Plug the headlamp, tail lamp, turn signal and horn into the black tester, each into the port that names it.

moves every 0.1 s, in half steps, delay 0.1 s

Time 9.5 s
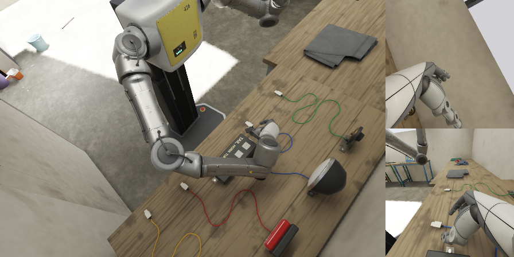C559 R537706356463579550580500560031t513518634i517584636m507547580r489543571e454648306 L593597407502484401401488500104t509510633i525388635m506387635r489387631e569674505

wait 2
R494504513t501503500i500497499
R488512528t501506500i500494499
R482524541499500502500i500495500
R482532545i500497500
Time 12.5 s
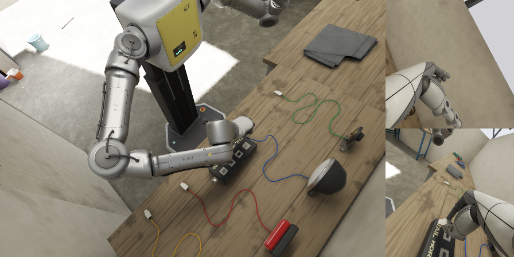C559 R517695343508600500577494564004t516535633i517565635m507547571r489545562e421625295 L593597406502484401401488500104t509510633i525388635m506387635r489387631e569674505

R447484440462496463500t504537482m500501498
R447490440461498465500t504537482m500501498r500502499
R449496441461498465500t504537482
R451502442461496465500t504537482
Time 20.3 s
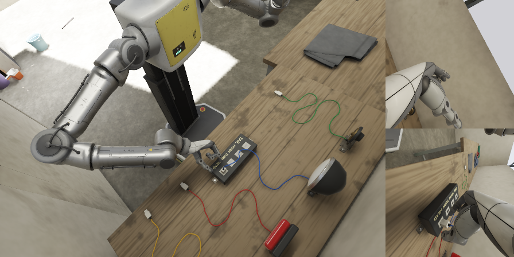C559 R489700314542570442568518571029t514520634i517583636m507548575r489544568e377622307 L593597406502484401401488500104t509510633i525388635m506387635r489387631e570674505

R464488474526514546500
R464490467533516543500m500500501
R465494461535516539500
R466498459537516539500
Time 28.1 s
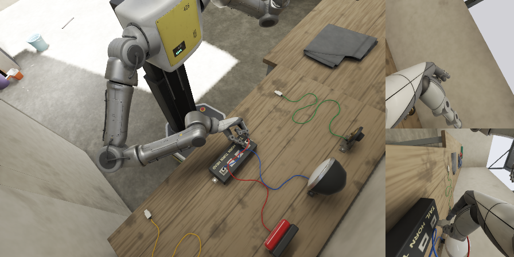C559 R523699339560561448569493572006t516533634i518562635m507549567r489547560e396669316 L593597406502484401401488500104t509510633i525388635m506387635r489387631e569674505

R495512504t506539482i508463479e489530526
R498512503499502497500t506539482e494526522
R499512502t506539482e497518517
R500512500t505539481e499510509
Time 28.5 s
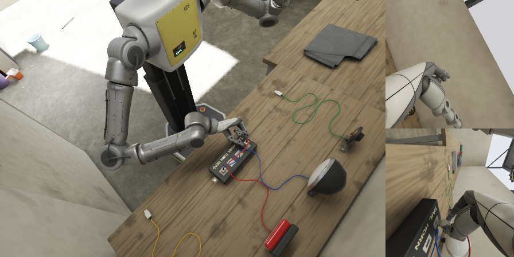C559 R522701339560560447571492570006t516533634i517562635m507549567r489547560e394674321 L593597406502484401401488500104t509510633i525388635m506387635r489387631e569674505

R499510502t505539481e500506504
R499508502t505539481e502504501
R500508500t505539481e503502499
Rt505539482e501500498
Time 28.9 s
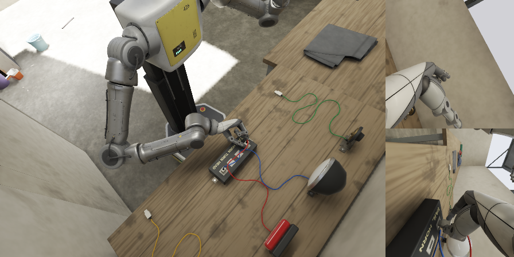C559 R523703339560559446571491570006t516533634i517562635m507549567r489547560e394676322 L593597407502484401401488500104t509510633i525388635m506387635r489387631e569674505

Rt505539482
Rt505539482
Rt505539481
R498506499t507544477i510457473
R499508497t507546475i510456471
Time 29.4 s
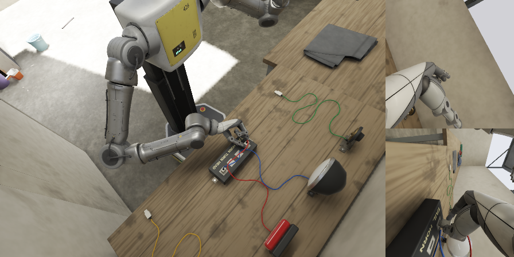C559 R523703339560559446571491570006t516534634i517563635m507549567r489547560e394676322 L593597407502484401401488500104t509510633i525388635m506387635r489387631e569674505

R499510497t507546475
R500512500t507545475
R500514500t507544476i511454470
R500516500t506544476
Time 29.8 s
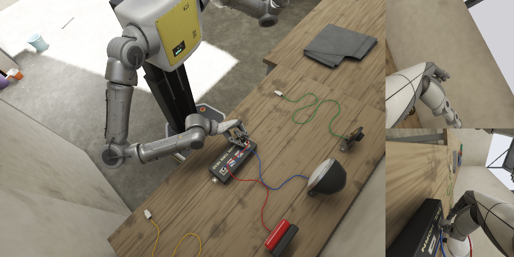C559 R523704339561559446571491570005t516535633i517564635m507549567r489547560e394676322 L592597407502484401401488500104t509510633i525388635m506387635r489387631e569674505

R501518498502500501500t507544476
R501518498t506545475
R501520498t506545475
R501522498t506545475i510454470
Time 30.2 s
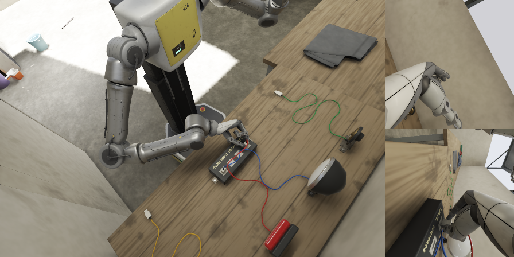C559 R522704339561558446570491571005t516535633i517564635m507549567r489547560e393676323 L592597407502484401401488500104t509510633i525388635m506387635r489387631e569674505

R501522498t506545475
R501518498t506545475
R500518500t506545475
Rt506545475
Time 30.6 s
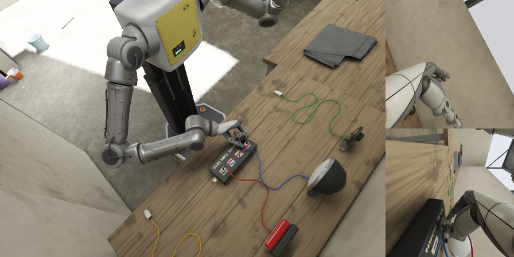C559 R522705339561558446570491571005t516535633i517564635m507549567r489547560e393676323 L592597407502484401401488500104t509510633i525388635m506387635r489387631e569674505

Rt506545475
Rt506545476
Rt506545476
R500514500t506545475
R500504500t506545475
R500498500t506545475
R502496501t506544475
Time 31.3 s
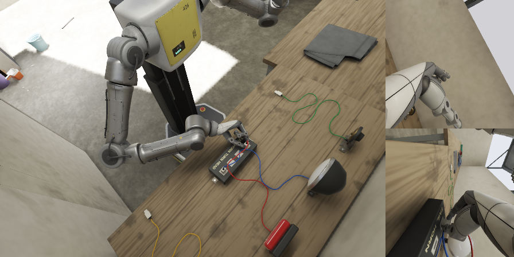C559 R522705339561559447570491570005t516535633i517564635m507549567r489547560e393676323 L593597407502484401401488500104t509510633i525388635m506387635r489387631e569674505

R502494501t506544475
Rt506544475
Rt506544475
Rt506544475
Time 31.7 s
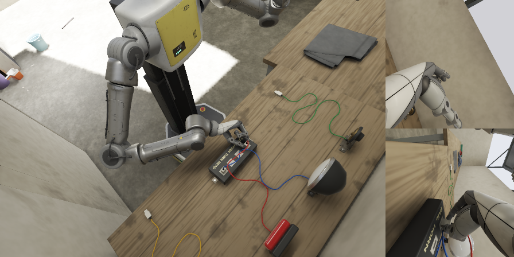C559 R523705339560560447571491570005t516535633i518564635m507549567r489547560e393676323 L593597406502484401401488500104t509510633i525388635m506387635r489387631e569674505

Rt506544475
Rt502524491i504474489
R499498502t500499500i500499500
Ri500501500
R496498502
R491492507t500501499i500501499
R485486514t500500499
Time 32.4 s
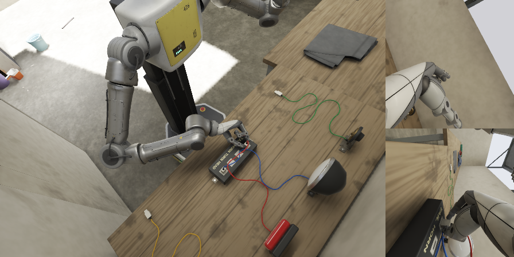C559 R523705339560559447571491570009t516532633i518566636m507549567r489547560e393676323 L593597407502484401401488500104t509510633i525388635m506387635r489387631e569674505

R486478524505500503500t499496500i499504500m500500501r500500501e500496496
R494476534512500512500t499493501i499509501m500499506r500498505
R512474542520500521500t498491501i499511500m500498508r500499505
R535478554531500530500t498490501i499511500m500498508r500499506e601510477
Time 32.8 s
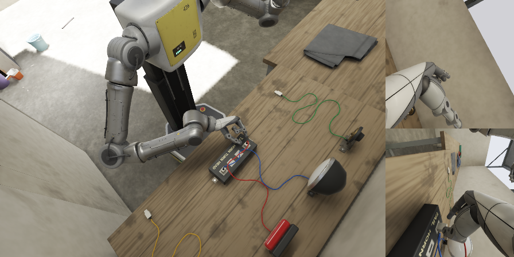C559 R520701344558563449571491570014t515529633i517571635m507548569r489546562e394676323 L593597407502484401401488500104t509510633i525388635m506387635r489387631e569674505

R553480563538500537500t499492500i500509500m499500506r500499506e633510477
R563484566540500538500t499495500m499501504e645510487
R567488566540498538500r500499503e648506498
R570492566538498537500r500499502
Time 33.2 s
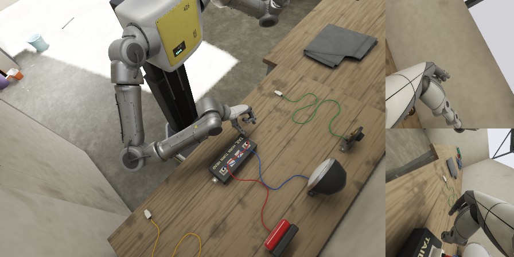C559 R529699356540586467573492568030t513519634i517583635m506547579r489544569e418678319 L593597406502484401401488500104t509510633i525388635m506387635r489387631e569674505

R574494563538500537500m500500501
R578498564538500537500i499500500
R579502562538500537500
R579504562538500534500
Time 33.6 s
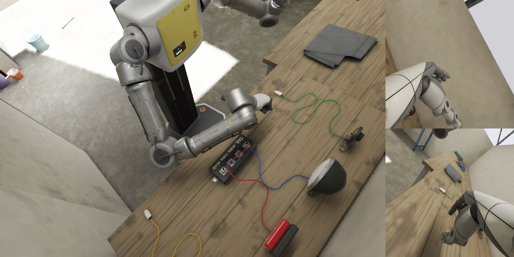C559 R544698371514599493575494566031t513518634i517584635m506547580r489543571e447679324 L593597407502484401401488500104t509510633i525388635m506387635r489387631e570674505

R579508559538500534500
R578512556538500534500
R578518556537502536500
R577522554537502536500
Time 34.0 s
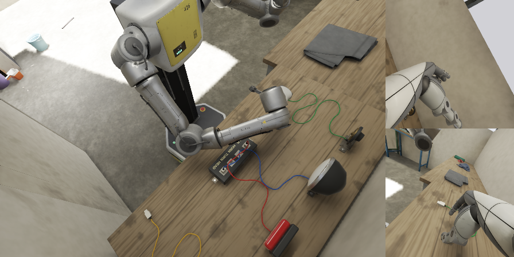C559 R560700385487597521576496565031t513518634i516584635m506547580r489543571e471677335 L593597407502484401401488500104t509510633i525388635m506387635r489387631e570674505

R568526546534502532500
R554530537530502527500
R537532527519502519500
R520530517509502508500
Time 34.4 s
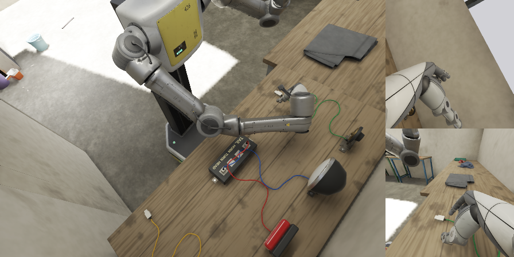C559 R574705396463582544576500564031t513518634i516584635m506547580r489543571e490670350 L593597407502484401401488500104t509510633i525388635m506387635r489387631e570674505

R507520504
R500510500
hold
hold
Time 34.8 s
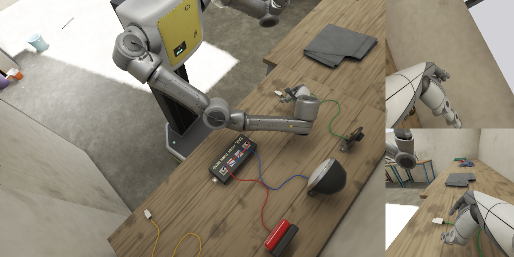C559 R577709398460578548577500564031t513518634i516584635m506547580r489543571e494668355 L593597407502484401401488500104t509510633i525388635m506387635r489387631e570674505

hold
hold
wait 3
R497498498
R495498497
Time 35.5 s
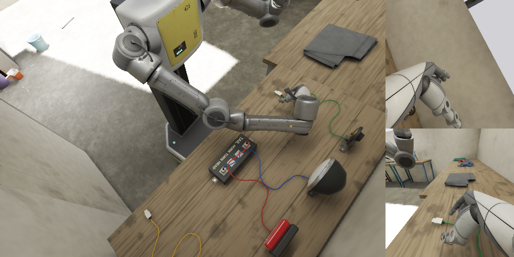C559 R577709398461579547577500564031t513518634i516584635m506547580r489543571e494669355 L593597407502484401401488500104t509510633i525388635m506387635r489387631e570674505

hold
hold
hold
R493500512t500503500i500496500
R490504524t501504500i500495500
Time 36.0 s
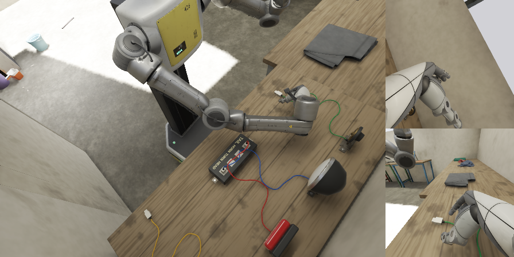C559 R577709398461579547577500564031t513518634i516584635m506547580r489543571e494669355 L593597407502484401401488500104t509510633i525388635m506387635r489387631e570674505

R488512539t501504500i500495500
R487516546t501504500i500495500
R488524539i500495500
R493526524t501503500i500495500
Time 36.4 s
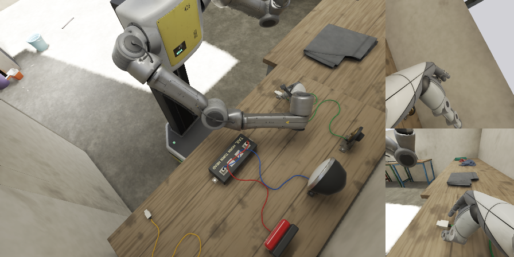C559 R575713406461579547577500564023t514523634i516578636m506547580r489543571e492672357 L593597407502484401401488500104t509510633i525388635m506387635r489387631e570674505

R494522510t501503500i500495500
R496514502t501504500i500494500e506494501
Ri500494500
Rt501503501i500494500
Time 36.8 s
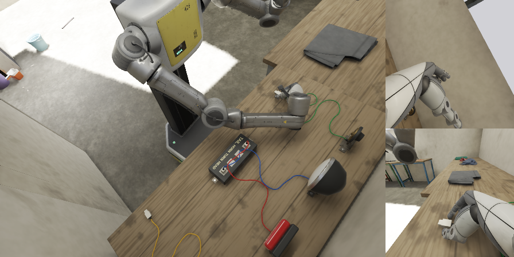C559 R574717408461579547577500564016t515527634i517571636m506547580r489543571e492674359 L593597407502484401401488500104t509510633i525388635m506387635r489387631e570674505

R496498500t500503501i500494500
Rt501504500i501494500
Rt501506500i501494500
Rt501506500
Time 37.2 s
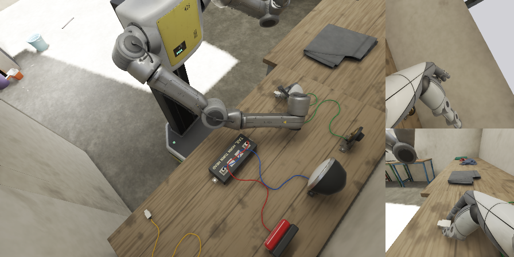C559 R574717408461579547577500564009t515530635i517565636m506547580r489543571e492673359 L593597407502484401401488500104t509510633i525388635m506387635r489387631e570674505

Rt501515495i502485494m500500499r500500499
R497496501t503530488i505470485m500500496r500500497
R496484500t505541480i508460476
R495468497t505541481i508463478m500500497r500500497
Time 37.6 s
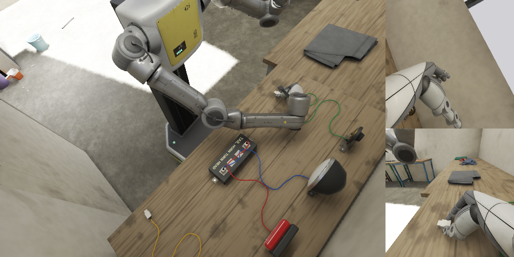C559 R574717408461579547577500564006t516532634i518562635m506547578r489543569e492673359 L593597407502484401401488500104t509510633i525388635m506387635r489387631e570674505

R488440488498500496500t505541480i507462477m500500497r500500497
R481416481492498493500t505541480m500500497r500500497
R465402465484498484500t505541480m500500497r500501497
R453402451477498477500t505540481i508461477m500500497r500501497
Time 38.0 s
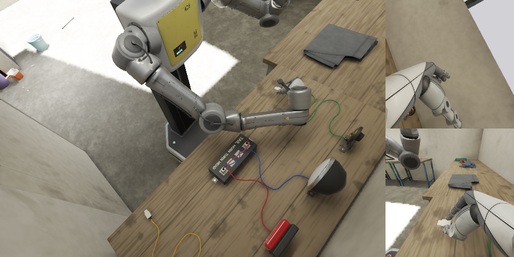C559 R572704405464582544577500564005t516533634i518562635m506548574r489543566e490672353 L593597407502484401401488500104t509510633i525388635m506387635r489387631e570674505

R441412439471500471500t505540481m500500497r500501497e448488420
R437426434469498470500t505540481m500500497r500501497e443492428
R434440428467498469500t505540481m500500497e437492430
R430450425467498469500t505540481m500501497r500501498
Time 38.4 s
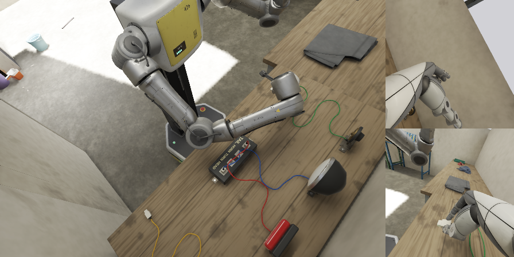C559 R561688392483595525576497565005t516533634i517562635m507548570r489545562e479670336 L593597407502484401401488500104t509510633i525388635m506387635r489387631e569674505

R430458423466498468500t505540481r500502499
R428468422466498468500t505540481
R427476419466498468500t505540481
R426484418466498468500t505540481
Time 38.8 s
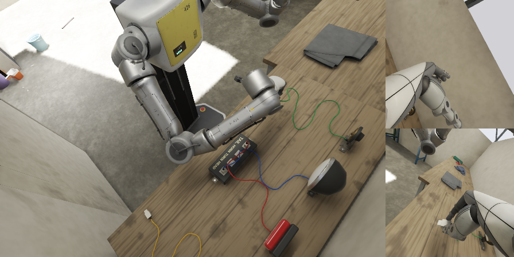C559 R548680375507600501575494566006t516533634i517562635m507549568r489547560e463667321 L593597407502484401401488500104t509510633i525388635m506387635r489387631e569674505

R425492420466498468500t505540481
R426498421466500468500t505540481
R427506419466500468500t505540481
R429514420466498468500t505540481
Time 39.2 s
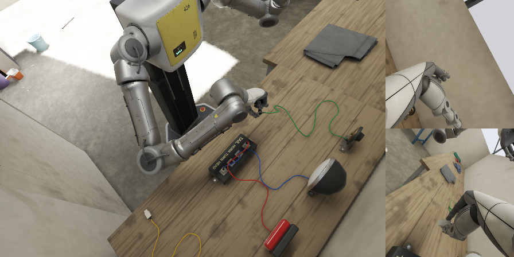C559 R534678357531592477573493568006t516533634i517562635m507549568r489547560e438666311 L593597407502484401401488500104t509510633i525388635m506387635r489387631e569674505

R430524423466498468500t505540481
R430534425466500468500t505540481e341496516
R436548431467500469500t505540481e348492528
R444560438469500470500t504540481e368492537
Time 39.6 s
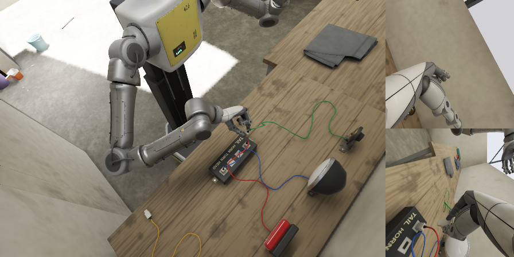C559 R521683339551574457570493571006t516533634i517562635m507549568r489547560e406666311 L593597406502484401401488500104t509510633i525388635m506387635r489387631e569674505

R459566452479500480500t504540481
R473564467489500491500t504540481
R489550484t504540481
R495532497t504540481
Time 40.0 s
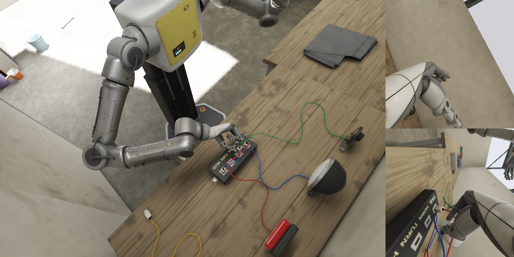C559 R514696330560561448569493572006t516533634i517562635m507549568r489547560e385665318 L593597406502484401401488500104t509510633i525388635m506387635r489387631e569674505

R497514501t504540481
Rt504540481
Rt504540481
Rt504540481
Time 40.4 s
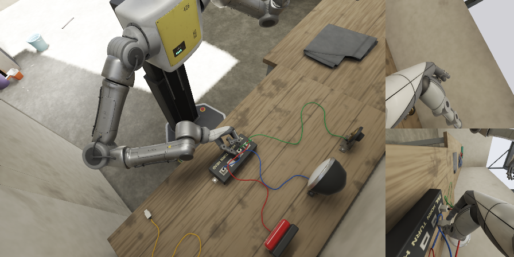C559 R514699329560561448569493572006t516533634i517562635m507549568r489547560e384666319 L593597406502484401401488500104t509510633i525388635m506387635r489387631e569674505

Rt504540481
Rt504540481
Rt504540481
Rt504540481
Rt504540481
Rt504540481
R501498503t504540481
R501498505t504540481
Rt504540481
Rt504540481
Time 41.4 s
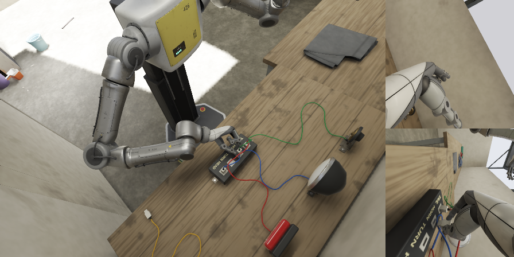C559 R514699330560561448569493572006t516533634i517562635m507549568r489547560e384666319 L593597406502484401401488500104t509510633i525388635m506387635r489387631e569674505

Rt504540481
Rt504540481
R497502501500500496500t504540481
R495506504502500492500t504540481e492498502
R494508506t504540481e492500505
R497510505502500497500t504540481e500504504
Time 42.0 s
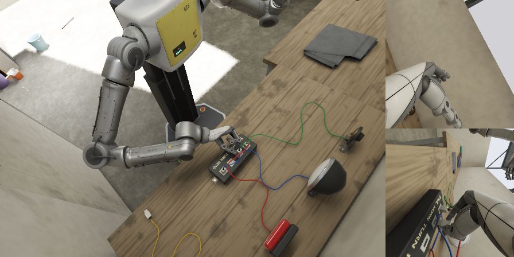C559 R514700330561560449569491572006t516533634i517562635m507549568r489547560e383666320 L593597406502484401401488500104t509510633i525388635m506387635r489387631e569674505

R503508502t504540481e506506501
R507504500t504540481e511504497
R509500496t504540481e512502496
R510500495t504540481e513500494
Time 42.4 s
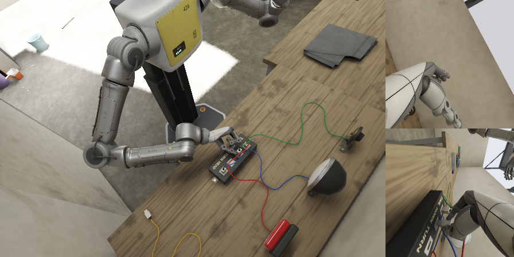C559 R515702331562560449569489571006t516533634i517562635m507549568r489547560e383667320 L593597406502484401401488500104t509510633i525388635m506387635r489387631e569674505

R509498496t504540481e513500494
R507496497t504540481e510500495
R500498500t504540481e505500496
R493496503t504540481e498498499
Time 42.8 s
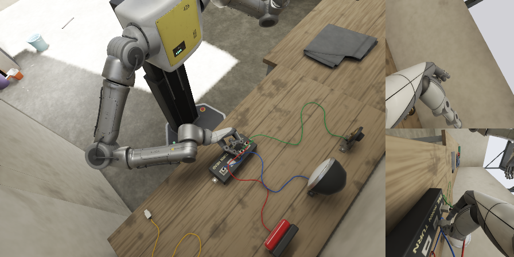C559 R517702329562560449569489572006t516533634i517562635m507549568r489547560e385667319 L593597406502484401401488500104t509510633i525388635m506387635r489387631e569674505

R487494506t504540481e492498502
R486494508t504540481e491496504
R489496507t504540481e493498503
R492496505t504540481e497498501
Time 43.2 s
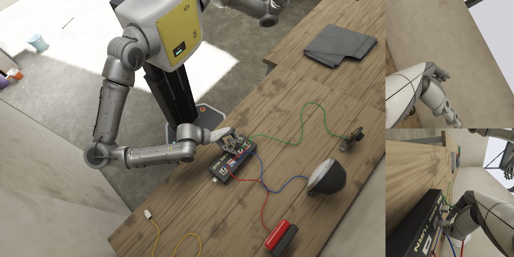C559 R515701330562560449569489572006t516533634i517562635m507549568r489547560e384667320 L593597406502484401401488500104t509510633i525388635m506387635r489387631e569674505

Rt504540481e501500498
Rt504540481
Rt504540481
Rt504540481
